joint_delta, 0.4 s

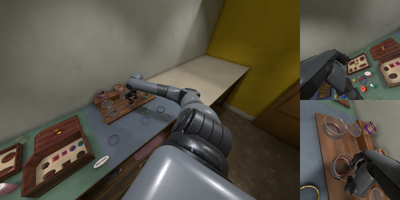R joints 17 65 -19 90 62 -64 -13, 571 -480 69, -15 -25 -96, 89 38 -24, 4, tips 17 31 107, 25 61 109, 6 44 75, -13 40 66. L joints 104 100 -86 108 -86 66 -148, 537 273 383, 0 0 -100, -100 0 0, 96, tips 17 13 122, 29 -106 123, 6 -107 125, -18 -107 121. Torso joints 656. Base. Head -54 43. Camera 100 -67 630, 43 -59 -68, -81 -59 0

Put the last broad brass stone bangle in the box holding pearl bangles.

R304551636605580574483500t500500500i500500500m500500500r500500500 B500500500
